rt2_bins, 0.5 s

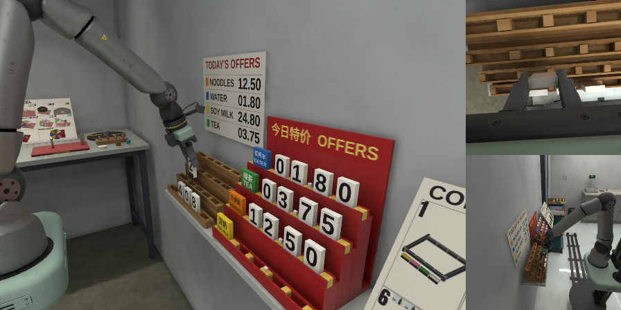R 514 104 139, 34 0 -94, 1 -100 0, 35. Base. Camera 184 -683 408, 50 82 -28, 85 -52 0

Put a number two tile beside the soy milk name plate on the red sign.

0 120 42 140 128 128 128 195 128 128 128
